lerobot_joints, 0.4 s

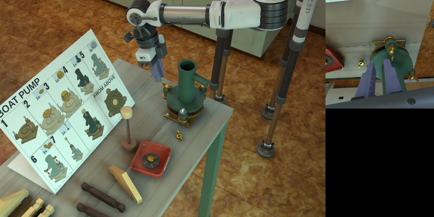R joints -8 102 97 98 84 98 7, 656 -279 912, 8 29 -95, -99 11 -5, 16. Torso joints 623. Camera 1558 1 1787, -65 -19 -74, -29 96 0
{"j1.pos": -7.7, "j2.pos": 102.1, "j3.pos": 97.5, "j4.pos": 97.7, "j5.pos": 83.8, "j6.pos": 97.8, "j7.pos": 7.4, "grip.pos": 15, "t1.pos": 623.2}

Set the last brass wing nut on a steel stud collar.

{"j1.pos": -12.0, "j2.pos": 99.1, "j3.pos": 98.5, "j4.pos": 90.7, "j5.pos": 83.6, "j6.pos": 91.8, "j7.pos": -20.0, "grip.pos": 31, "t1.pos": 623.3}
